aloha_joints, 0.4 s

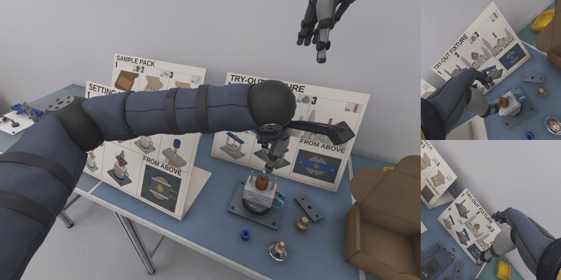R joints 116 34 -74 82 -101 98 -134, 586 -172 411, 0 0 -100, 100 0 0, 96, tips 15 -12 123, 21 106 124, 4 106 125, -13 107 122, -28 104 102. L joints 93 7 -81 100 61 -84 68, 486 -122 186, 0 -1 -100, -91 43 0, 44, tips 15 -17 124, 24 -76 125, 6 -77 125, -10 -40 66, -22 -40 59. Torso joints 669. Base. Camera 135 5 531, 77 5 -64, 6 -100 0
[1.630, 0.117, -1.414, 1.747, 1.059, -1.471, 1.188, 0.46, 0.015, -0.017, 0.124, 0.024, -0.076, 0.125, 0.006, -0.077, 0.125, -0.010, -0.040, 0.066, -0.022, -0.040, 0.059, 2.016, 0.595, -1.288, 1.434, -1.759, 1.714, -2.340, 1.00, 0.015, -0.012, 0.123, 0.021, 0.106, 0.124, 0.004, 0.106, 0.125, -0.013, 0.107, 0.122, -0.028, 0.104, 0.102, 0.669, 0.000, 0.000, 0.000]

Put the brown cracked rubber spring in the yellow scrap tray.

[1.621, 0.136, -1.426, 1.781, 1.035, -1.509, 1.259, 0.46, 0.015, -0.017, 0.124, 0.024, -0.075, 0.125, 0.006, -0.076, 0.125, -0.010, -0.040, 0.066, -0.021, -0.040, 0.059, 2.017, 0.596, -1.287, 1.435, -1.759, 1.714, -2.340, 1.00, 0.015, -0.012, 0.123, 0.021, 0.106, 0.124, 0.004, 0.106, 0.125, -0.013, 0.107, 0.122, -0.028, 0.104, 0.102, 0.669, 0.000, 0.000, 0.000]
